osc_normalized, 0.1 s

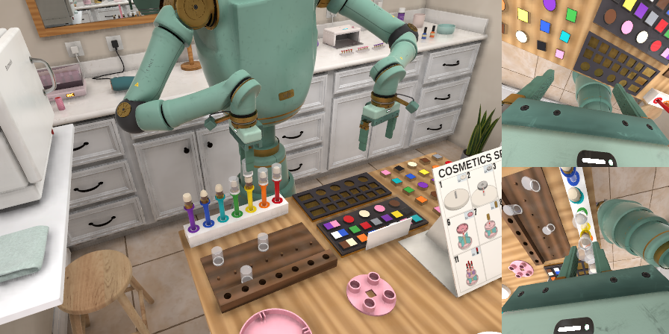R 277 -243 203, 0 0 -100, -98 19 0, 27. L 377 162 171, -1 0 -100, 0 -100 0, 110. Base. Camera 951 -650 713, -71 44 -55, 56 83 -6

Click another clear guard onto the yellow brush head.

[0.001, -0.001, -0.042, 0.000, 0.000, 0.000, 1.00, 0.000, 0.000, 0.000, 0.000, 0.000, 0.000, -1.00, 0.000, 0.000, 0.000]
